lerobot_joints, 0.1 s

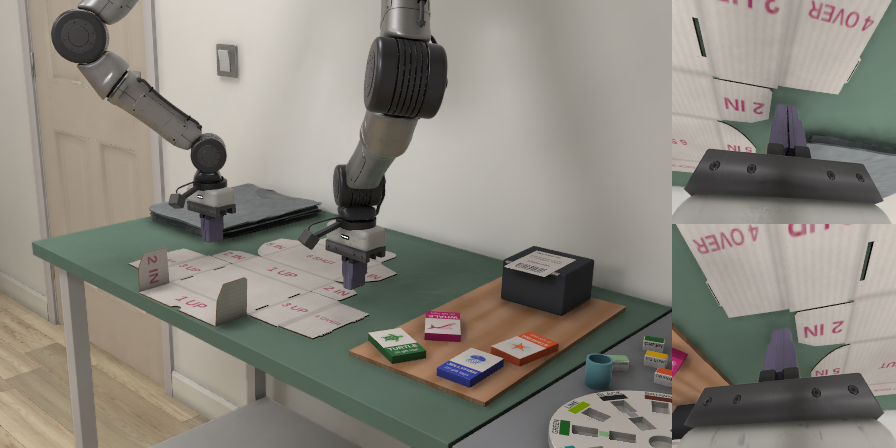R joints -35 28 -44 99 -8 -55 54, 1 -178 840, 0 2 -100, -2 100 2, 0. L joints -45 23 -27 100 -4 -50 38, -6 218 839, 0 -2 -100, -2 100 -2, 0. Torso joints 652. Base. Camera -997 -1097 1339, 69 67 -28, 70 -72 1
{"right_j1.pos": -35.5, "right_j2.pos": 28.3, "right_j3.pos": -44.2, "right_j4.pos": 99.5, "right_j5.pos": -8.0, "right_j6.pos": -55.0, "right_j7.pos": 53.9, "right_grip.pos": 0, "left_j1.pos": -45.0, "left_j2.pos": 22.8, "left_j3.pos": -26.7, "left_j4.pos": 99.8, "left_j5.pos": -4.4, "left_j6.pos": -50.0, "left_j7.pos": 38.3, "left_grip.pos": 0, "t1.pos": 652.4, "forward.pos": 0.0, "left.pos": 0.0, "turn_left.pos": 0.0}

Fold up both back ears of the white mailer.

{"right_j1.pos": -33.5, "right_j2.pos": 26.3, "right_j3.pos": -44.2, "right_j4.pos": 94.8, "right_j5.pos": -8.1, "right_j6.pos": -53.6, "right_j7.pos": 53.5, "right_grip.pos": 0, "left_j1.pos": -42.6, "left_j2.pos": 21.1, "left_j3.pos": -27.0, "left_j4.pos": 95.3, "left_j5.pos": -5.1, "left_j6.pos": -49.2, "left_j7.pos": 38.1, "left_grip.pos": 5, "t1.pos": 652.5, "forward.pos": 0.0, "left.pos": -0.2, "turn_left.pos": 0.0}
